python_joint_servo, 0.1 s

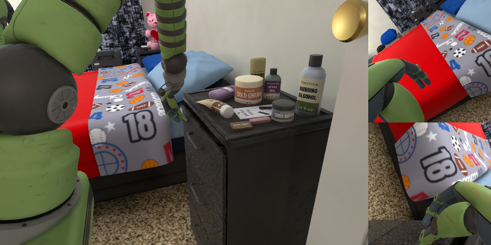R joints 32 30 -7 114 -55 -6 -22, 528 -558 197, -1 -41 -91, 87 45 -21, 31, tips 19 19 147, 23 65 144, 6 65 144. L joints -59 25 -14 106 -49 46 74, 514 -85 516, 0 0 -100, -100 0 0, 118, tips 15 27 141, 23 -110 144, 6 -110 144. Torso joints 352. Camera -295 -357 574, 88 -22 -42, -27 -96 -7
right.servo_j([0.556, 0.531, -0.117, 1.995, -0.964, -0.102, -0.380])
right.gripper.move(0.031)
right.move_thumb(0.019, 0.019, 0.147)
right.move_index(0.023, 0.065, 0.144)
right.move_middle(0.006, 0.065, 0.144)
left.servo_j([-1.023, 0.442, -0.248, 1.852, -0.856, 0.797, 1.290])
left.gripper.move(0.118)
left.move_thumb(0.015, 0.027, 0.141)
left.move_index(0.023, -0.110, 0.144)
left.move_middle(0.006, -0.110, 0.144)
torso.move(0.352)

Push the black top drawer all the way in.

right.servo_j([0.527, 0.526, -0.147, 2.007, -0.952, -0.117, -0.396])
right.gripper.move(0.061)
right.move_thumb(0.004, -0.005, 0.142)
right.move_index(0.023, 0.077, 0.144)
right.move_middle(0.006, 0.077, 0.143)
